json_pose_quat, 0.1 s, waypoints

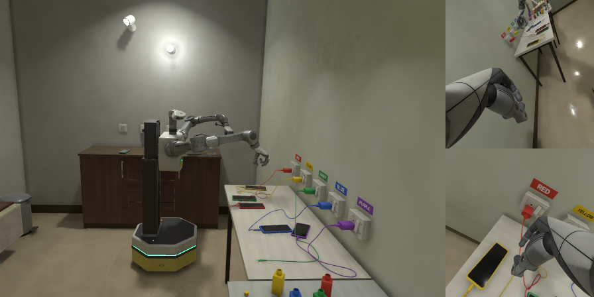R 691 -451 183, -10 16 -98, 99 -1 -11, 11, tips 17 32 122, 18 71 124, 7 47 80, -11 43 71. L 540 371 203, 4 -8 -100, -50 86 -9, 0, tips 18 -41 122, 19 -61 124, 7 -47 80, -11 -44 72. Base. Camera 291 -2439 690, 7 98 -19, 100 -6 4
{"right": {"position": [0.691, -0.451, 0.183], "rotation": [0.093, -0.711, -0.696, -0.018], "gripper": 0.011, "thumb": [0.017, 0.032, 0.122], "index": [0.018, 0.071, 0.124], "middle": [0.007, 0.047, 0.080], "ring": [-0.011, 0.043, 0.071]}, "left": {"position": [0.540, 0.371, 0.203], "rotation": [0.010, -0.260, 0.965, -0.043], "gripper": 0.000, "thumb": [0.018, -0.041, 0.122], "index": [0.019, -0.061, 0.124], "middle": [0.007, -0.047, 0.080], "ring": [-0.011, -0.044, 0.072]}, "base": [0.000, 0.000, 0.000]}

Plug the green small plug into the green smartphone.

{"right": {"position": [0.677, -0.451, 0.161], "rotation": [0.082, -0.588, -0.805, 0.003], "gripper": 0.012, "thumb": [0.016, 0.032, 0.122], "index": [0.018, 0.070, 0.124]}, "left": {"rotation": [0.011, -0.261, 0.964, -0.042], "gripper": 0.001, "thumb": [0.019, -0.040, 0.122], "index": [0.019, -0.061, 0.123], "middle": [0.007, -0.047, 0.081]}}
